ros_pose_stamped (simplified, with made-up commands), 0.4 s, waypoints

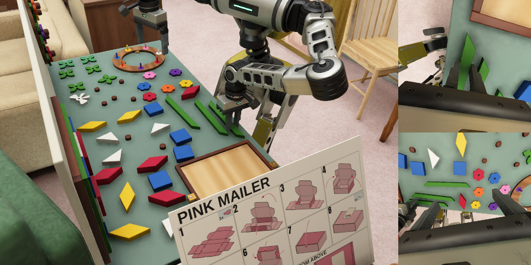R 360 -180 251, 0 0 -100, 0 -100 0, 110. L 281 117 24, 0 0 -100, 94 -35 0, 20. Base. Camera 1001 610 731, -56 -51 -65, -67 74 0
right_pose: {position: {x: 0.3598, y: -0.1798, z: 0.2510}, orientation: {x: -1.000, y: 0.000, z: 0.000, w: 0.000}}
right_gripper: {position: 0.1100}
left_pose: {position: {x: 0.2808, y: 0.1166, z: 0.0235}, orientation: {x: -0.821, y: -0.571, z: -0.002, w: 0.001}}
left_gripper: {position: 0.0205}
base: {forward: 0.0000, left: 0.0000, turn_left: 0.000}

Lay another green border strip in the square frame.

right_pose: {position: {x: 0.3597, y: -0.1798, z: 0.2510}, orientation: {x: -1.000, y: 0.000, z: 0.000, w: 0.000}}
left_pose: {position: {x: 0.2889, y: 0.1337, z: 0.0627}, orientation: {x: -0.821, y: -0.571, z: -0.002, w: 0.001}}
left_gripper: {position: 0.0005}
